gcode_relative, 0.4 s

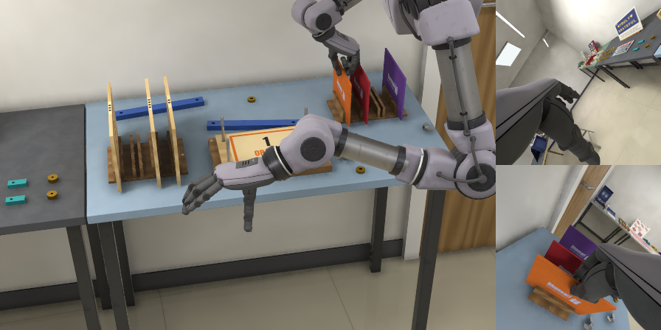R 54 -456 135, 0 -1 -100, -100 -8 0, 1, tips 15 38 125, 21 54 126, 5 54 126, -11 40 66, -27 38 60. L 432 342 310, 41 23 -89, -91 21 -36, 96, tips 15 12 123, 26 -105 124, 5 -106 125, -16 -106 122, -40 -102 103. Base. Camera 445 1501 1264, -5 -81 -59, -100 8 -3

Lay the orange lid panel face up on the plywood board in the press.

T1 G91 G1 X-0.3 Y0.2 Z4.4 A0.0 B0.0 C0.0 S0.0
T1 M100 (thumb) 1.9 12.5 -6.4
T1 M100 (index) -0.1 -6.9 -2.7
T1 M100 (middle) 0.0 -6.7 -3.8
T1 M100 (ring) -0.1 0.0 -3.6
T1 M100 (little) 0.0 0.0 -1.4
